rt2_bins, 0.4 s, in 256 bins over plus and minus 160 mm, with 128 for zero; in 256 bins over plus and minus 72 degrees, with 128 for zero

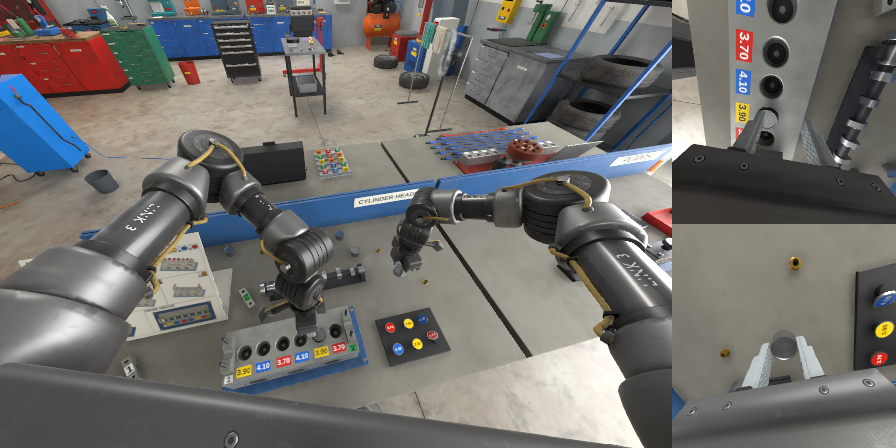R 540 -167 67, 0 0 -100, -95 -32 -1, 35. L 319 96 124, 0 0 -100, 96 27 -1, 52. Base. Camera 129 5 736, 66 7 -75, 11 -99 0

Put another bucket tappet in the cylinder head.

0 71 177 166 128 128 128 187 170 188 146 129 128 160 135 128 128 128
